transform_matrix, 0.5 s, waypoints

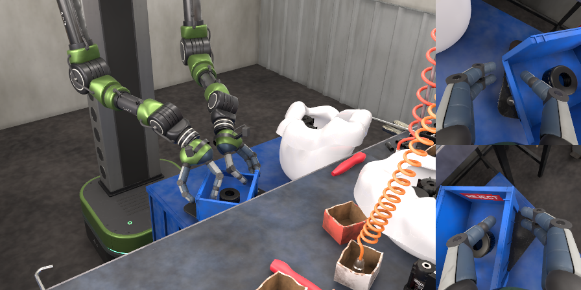R 662 -109 70, 60 -23 -76, -55 -81 -19, 42, tips 0 -30 145, 12 29 146, -12 29 147. L 633 70 49, 67 17 -72, 34 -93 10, 41, tips 0 29 146, 12 -29 147, -12 -29 146. Camera 1487 -622 800, -71 49 -51, 57 82 0
right matrix: 0.578 -0.552 0.601 0.662 -0.533 -0.813 -0.233 -0.109 0.617 -0.186 -0.765 0.070; gripper: 0.042; thumb: 0.000 -0.030 0.145; index: 0.012 0.029 0.146; middle: -0.012 0.029 0.147
left matrix: 0.659 0.344 0.669 0.633 0.316 -0.934 0.168 0.070 0.682 0.101 -0.724 0.049; gripper: 0.041; thumb: 0.000 0.029 0.146; index: 0.012 -0.029 0.147; middle: -0.012 -0.029 0.146

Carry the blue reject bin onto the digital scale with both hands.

right matrix: 0.567 -0.547 0.615 0.641 -0.535 -0.813 -0.230 -0.098 0.626 -0.199 -0.754 0.129
left matrix: 0.648 0.341 0.681 0.624 0.321 -0.933 0.162 0.072 0.690 0.114 -0.715 0.128; thumb: 0.000 0.030 0.145; middle: -0.012 -0.028 0.146
